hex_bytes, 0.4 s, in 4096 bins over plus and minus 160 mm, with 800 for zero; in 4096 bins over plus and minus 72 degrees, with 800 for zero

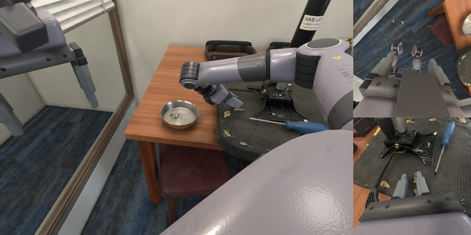R 204 375 503, 78 59 20, 25 0 -97, 24. L -182 172 210, 0 100 0, 81 0 59, 94. Camera 492, 0 67 75, 100 0 0

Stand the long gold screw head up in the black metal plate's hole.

7EC7F97F976B838871BDF800800800800800800000
